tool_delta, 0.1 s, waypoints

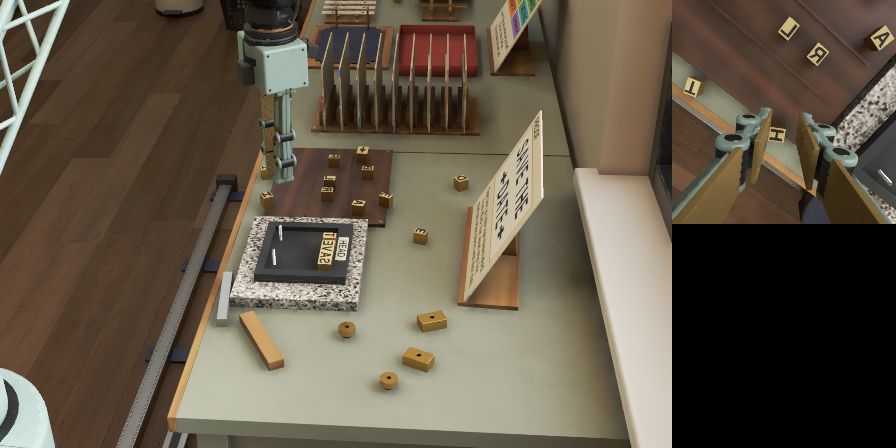R -120 846 1618, 1 100 -1, 44 -2 -90, 29. Base. Camera 923, -1 51 86, 100 2 0

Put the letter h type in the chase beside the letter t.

R501496500502500502500 B500500500
